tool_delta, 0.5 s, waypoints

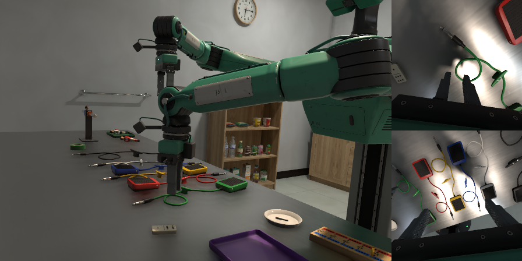R -102 9 978, 0 100 0, -34 0 94, 110. L -39 231 696, 1 100 0, 28 0 96, 24. Camera 277, 1 13 99, 100 -5 0

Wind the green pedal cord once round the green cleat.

R500500500500500500500 L501499536500500501500
